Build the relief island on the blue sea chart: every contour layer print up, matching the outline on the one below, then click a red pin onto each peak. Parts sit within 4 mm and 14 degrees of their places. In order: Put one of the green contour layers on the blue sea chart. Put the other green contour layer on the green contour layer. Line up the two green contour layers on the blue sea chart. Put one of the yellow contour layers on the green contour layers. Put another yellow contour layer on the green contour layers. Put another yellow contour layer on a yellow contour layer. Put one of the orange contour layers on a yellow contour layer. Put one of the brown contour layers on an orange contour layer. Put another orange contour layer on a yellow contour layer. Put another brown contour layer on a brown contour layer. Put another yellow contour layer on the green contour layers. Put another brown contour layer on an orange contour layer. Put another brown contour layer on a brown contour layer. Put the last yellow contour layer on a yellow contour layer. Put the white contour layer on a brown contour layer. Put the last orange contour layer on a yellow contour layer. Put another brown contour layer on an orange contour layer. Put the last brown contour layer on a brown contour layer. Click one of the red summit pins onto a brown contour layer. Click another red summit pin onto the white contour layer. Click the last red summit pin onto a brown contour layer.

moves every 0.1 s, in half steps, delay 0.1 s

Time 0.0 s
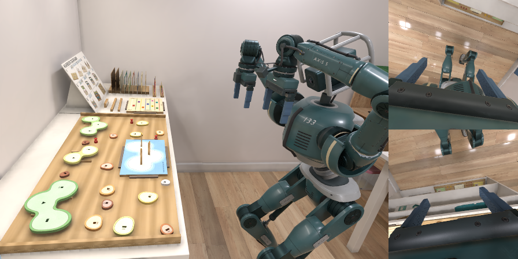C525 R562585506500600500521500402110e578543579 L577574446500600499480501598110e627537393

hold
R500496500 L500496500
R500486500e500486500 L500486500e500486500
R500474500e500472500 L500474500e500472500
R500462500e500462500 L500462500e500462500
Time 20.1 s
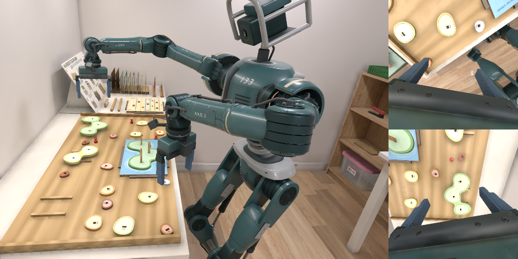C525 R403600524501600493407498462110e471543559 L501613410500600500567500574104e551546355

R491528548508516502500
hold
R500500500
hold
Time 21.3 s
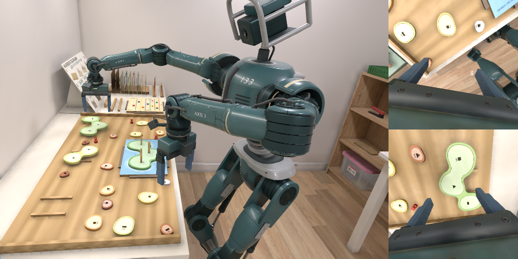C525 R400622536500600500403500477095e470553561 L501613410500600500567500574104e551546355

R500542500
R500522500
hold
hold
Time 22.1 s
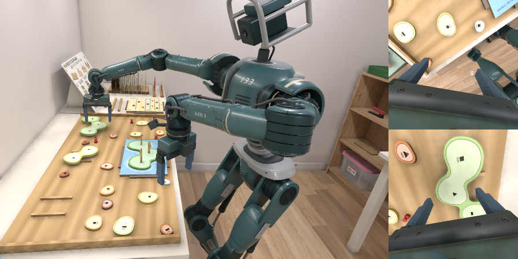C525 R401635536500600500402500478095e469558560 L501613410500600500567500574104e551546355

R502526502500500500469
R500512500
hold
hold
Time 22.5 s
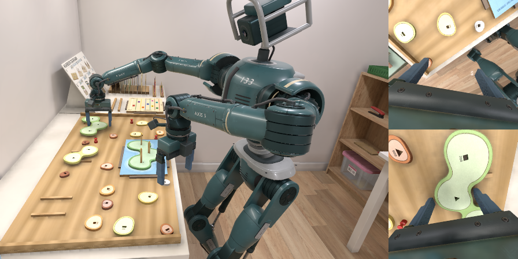C525 R401639537500600500402500478082e469560560 L501613410500600500567500574104e551546355

hold
hold
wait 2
R510486492
R524472479
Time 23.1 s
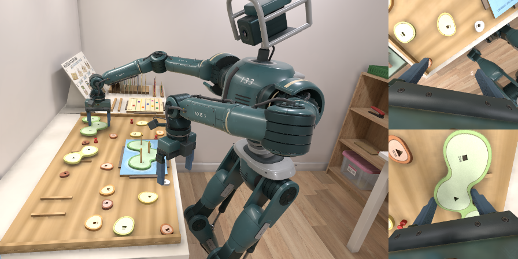C525 R401639537500600500402500478076e469560560 L501613410500600500567500574104e551546355

R543468463500502500500
R563472449
R579472434500502498500
R588468426500502498500e516470522
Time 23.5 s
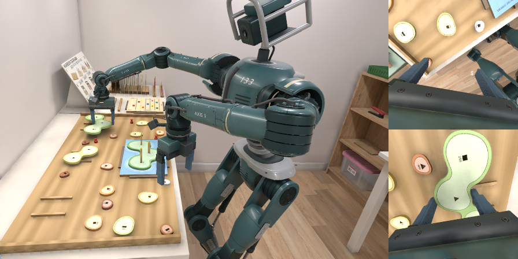C525 R410633529499600500402499479076e472555566 L501613410500600500567500574104e551546355

R590468424500504500500e512470514
R592468424e508478508
R592470424500502498500e502480498
R592470422500502498500e498478490
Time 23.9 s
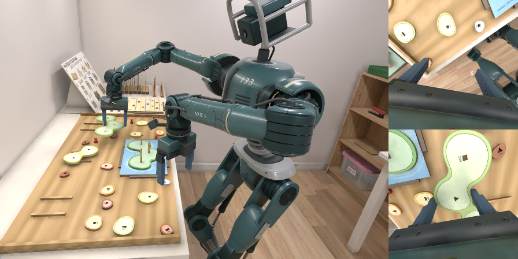C525 R429626514499600500402499481076e475549570 L501613410500600500567500574104e551546355

R590470422e492476478
R592474422500502498500e487476468
R592480422498504498500e483480458
R592486422e481480450
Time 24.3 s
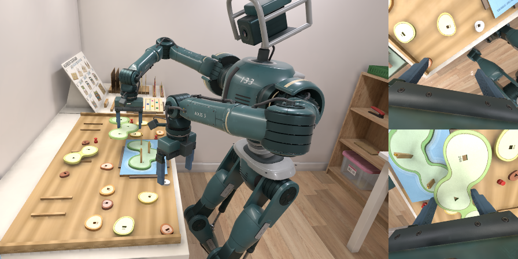C525 R449620497499600500402499482076e474544565 L501613410500600500567500574104e551546355

R586492428e481478444
R577498436500502500500
R559504451
R541510465
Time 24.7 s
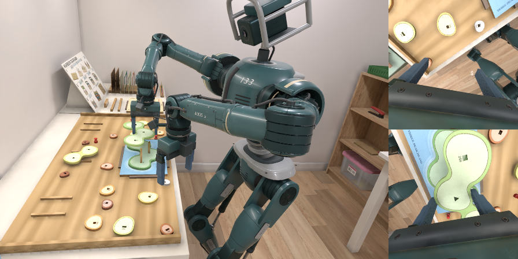C525 R468618482499600500401499484076e470540554 L501613410500600500567500574104e551546355

R520508484
R506502494
hold
hold
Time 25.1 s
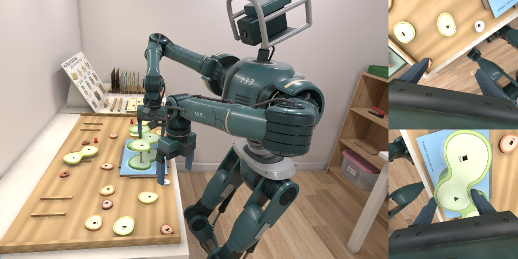C525 R474620478500600500401500485076e468540549 L501613410500600500567500574104e551546355

R498504502500500498500
R496506504
R496510504500502500500
R498510502
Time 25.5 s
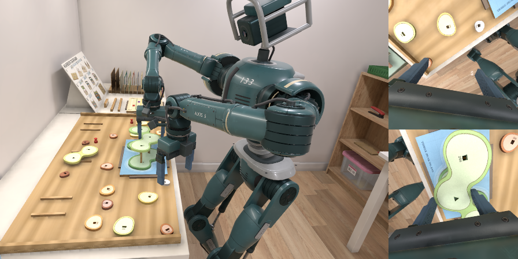C525 R473621478501600500401501485076e468540549 L501613410500600500567500574104e551546355

R500512500
R500510500
R500506500
hold
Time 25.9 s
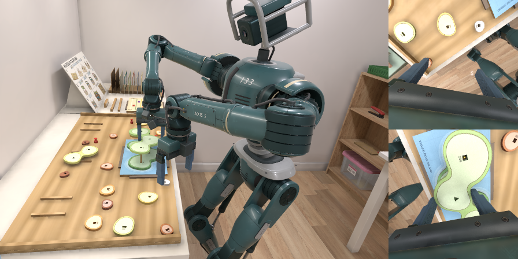C525 R473623478500600500401500485076e468541549 L501613410500600500567500574104e551546355

hold
R500504500
R500506500
R500510500
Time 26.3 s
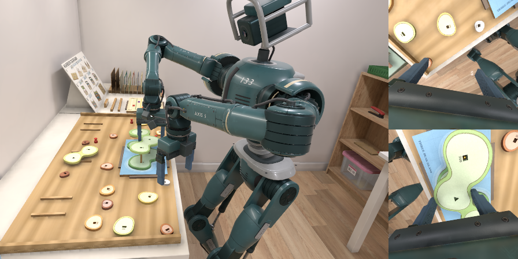C525 R473623478500600500401500485076e467542549 L501613410500600500567500574104e551546355

R500510500
R500508500
hold
hold
